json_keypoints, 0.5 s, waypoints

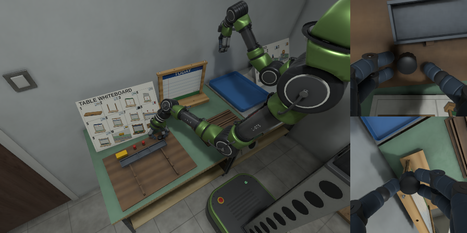R 683 -98 387, 5 -1 -100, -92 38 -5, 18, tips 0 -19 145, 12 16 147, -12 17 146. L 540 418 33, 0 0 -100, 18 98 0, 37, tips 0 28 145, 12 -27 146, -12 -27 146. Base. Camera -37 666 874, 58 -36 -73, -52 -86 1
{"right": {"points": [676.9, -96.5, 507.1, 700.4, -104.8, 388.2, 665.2, -90.3, 386.3], "thumb": [0.0, -18.7, 144.8], "index": [11.5, 15.7, 146.5], "middle": [-11.5, 17.4, 146.4]}, "left": {"points": [540.9, 418.4, 152.9, 545.6, 446.5, 32.8, 535.1, 389.9, 33.0], "thumb": [0.0, 28.0, 145.3], "index": [11.5, -26.6, 146.1], "middle": [-11.5, -26.6, 146.1]}, "base": [0.0, 0.0, 0.000]}

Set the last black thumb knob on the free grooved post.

{"right": {"points": [676.8, -96.6, 507.2, 693.4, -102.1, 387.9, 672.0, -93.2, 386.8], "thumb": [0.0, -7.0, 140.7], "index": [11.5, 5.8, 142.4], "middle": [-11.5, 7.2, 142.8]}, "left": {"points": [540.7, 418.8, 145.0, 545.3, 444.9, 25.0, 535.6, 392.5, 25.0], "thumb": [0.0, 24.0, 145.3], "index": [11.5, -23.6, 146.1], "middle": [-11.5, -23.6, 146.1]}, "base": [0.0, -0.1, 0.000]}
